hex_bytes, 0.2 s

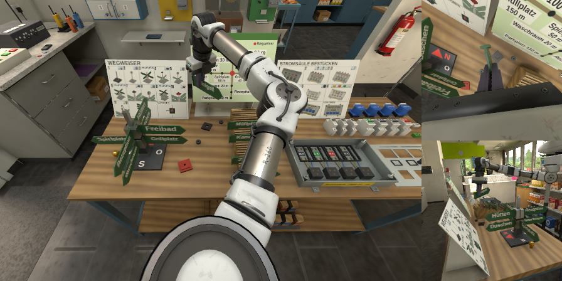R -47 383 648, -12 98 16, 77 -1 64, 3. Base. Camera 1462, 0 76 65, 100 0 0

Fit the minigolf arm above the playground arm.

93065978B7827E5AB3FF6800800800
